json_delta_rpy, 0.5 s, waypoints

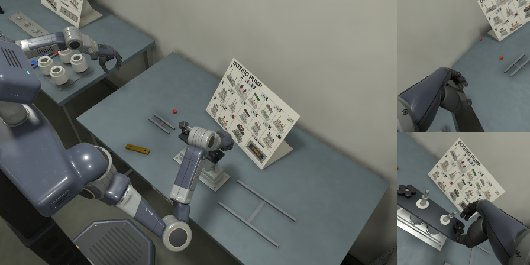R 508 -320 1076, 1 0 -100, 100 5 1, 42, tips 15 19 124, 23 75 125, 6 75 125, -10 40 66, -21 39 59. L 521 302 1108, 0 0 -100, -98 19 0, 32, tips 15 -23 124, 23 -70 125, 6 -71 125, -10 -40 66, -21 -39 59. Base. Camera -73 -745 2123, 45 40 -79, 66 -75 0

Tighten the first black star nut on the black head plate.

{"right": {"position": {"x": -2.5, "y": -2.8, "z": -5.9}, "rotation": {"roll": -0.1, "pitch": 0.3, "yaw": 30.5}, "grip": 0.44, "thumb": {"thumb_x": 0.1, "thumb_y": -0.3, "thumb_z": 0.0}, "index": {"index_x": 0.0, "index_y": 0.2, "index_z": 0.0}, "middle": {"middle_x": 0.1, "middle_y": -0.2, "middle_z": 0.2}, "ring": {"ring_x": 0.0, "ring_y": 0.0, "ring_z": 0.1}, "little": {"little_x": 0.1, "little_y": 0.0, "little_z": 0.2}}, "left": {"position": {"x": 0.0, "y": -0.5, "z": 0.1}, "thumb": {"thumb_x": 0.6, "thumb_y": 0.4, "thumb_z": -0.7}, "index": {"index_x": 0.0, "index_y": -0.1, "index_z": 0.0}, "middle": {"middle_x": 0.0, "middle_y": -0.1, "middle_z": 0.0}, "ring": {"ring_x": 0.0, "ring_y": -0.2, "ring_z": -0.1}, "little": {"little_x": 0.2, "little_y": 0.1, "little_z": 0.0}}}
